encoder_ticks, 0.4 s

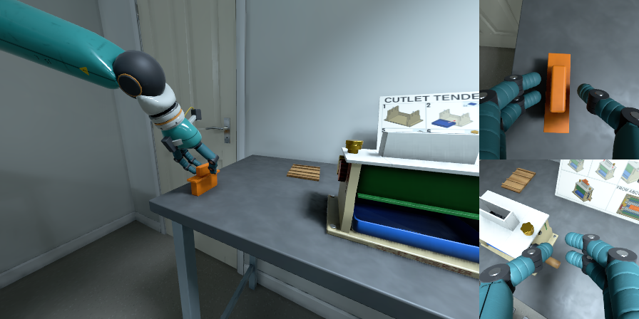R joints 60 100 -34 124 91 -46 111, 500 -266 231, 65 38 -65, 50 -87 -1, 13, tips 0 -16 145, 12 15 147, -12 15 146. L joints 86 92 -86 127 -126 54 -18, 495 326 66, 58 2 -81, 2 -100 0, 41, tips 0 29 145, 12 -28 147, -12 -28 147. Torso joints 468. Base. Head 29 14. Camera 189 46 189, 85 47 -24, 49 -87 0
2727,3181,1661,3460,3078,1527,3316,13,0,-16,145,12,15,147,-12,15,146,3027,3100,1071,3493,615,2658,1846,41,0,29,145,12,-28,147,-12,-28,147,468,0,0,2048,2380,2207

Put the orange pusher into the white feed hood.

2727,3182,1661,3460,3078,1527,3316,14,0,-16,145,12,15,147,-12,14,146,3028,3100,1071,3493,616,2659,1846,26,0,21,145,12,-21,147,-12,-19,147,468,0,0,2048,2380,2207
